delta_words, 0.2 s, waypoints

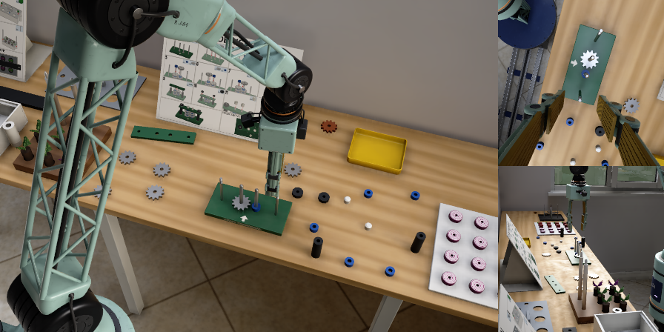R 75 1088 860, -1 100 1, 17 -1 99, 63. Base. Camera 1265, 1 77 64, 100 -1 0

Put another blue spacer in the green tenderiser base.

R right 49 down 25 near 16 cw 1 tipright 1 B500501500
